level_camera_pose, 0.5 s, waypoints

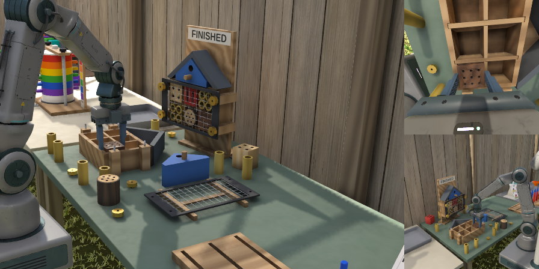R -263 516 1517, 1 100 0, 85 -1 53, 59. Base. Camera 597, 1 30 95, 100 -3 0
R434629629501600500585499553059 B500500500

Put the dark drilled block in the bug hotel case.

R434630629501600500585499553074
